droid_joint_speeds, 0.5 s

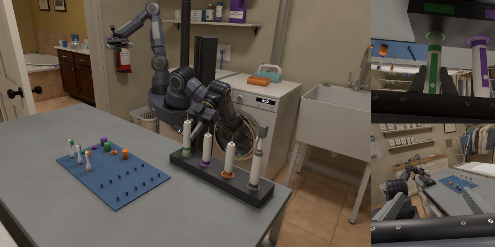R joints 22 2 5 119 59 94 59, 315 -117 334, -5 100 -7, 100 5 -8, 110. L joints 126 108 143 114 76 -82 171, 197 638 113, 71 37 -59, -46 89 0, 26. Torso joints 521. Base. Camera 508 1372 502, -35 -85 -40, -93 36 3

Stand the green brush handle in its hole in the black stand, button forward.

[0.00, 0.00, 0.00, 0.00, 0.00, 0.00, 0.00, 0.00, 0.02, 0.08, -0.05, 0.01, -0.05, 0.04, -0.05, 0.62, 0.000, 0.000, 0.000, 0.000]
